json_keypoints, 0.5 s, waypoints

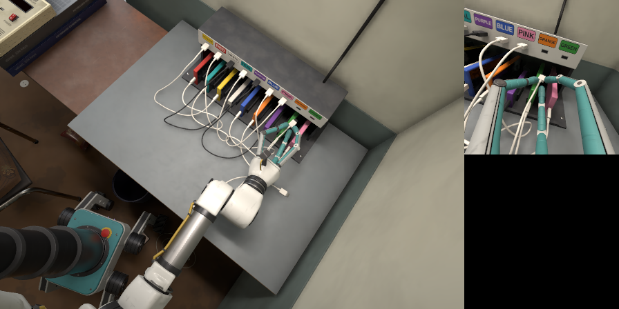R 566 -572 85, 96 -21 -20, -26 -93 -26, 15, tips 0 -14 199, 12 7 199, -12 7 199. Base. Camera 180 -464 841, 32 3 -95, 33 -94 8
{"arm": {"points": [451.1, -546.1, 109.2, 570.4, -555.7, 89.8, 561.3, -588.0, 80.9], "thumb": [0.0, -14.0, 199.4], "index": [11.8, 6.8, 199.4], "middle": [-11.9, 7.0, 199.3]}, "base": [0.0, 0.0, 0.000]}

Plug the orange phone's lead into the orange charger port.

{"arm": {"points": [453.4, -539.2, 111.9, 571.3, -554.3, 91.1, 564.1, -578.6, 84.4], "thumb": [0.0, -11.1, 199.7], "index": [10.8, 5.8, 199.8], "middle": [-6.1, 3.1, 199.4]}, "base": [0.0, 0.1, 0.000]}
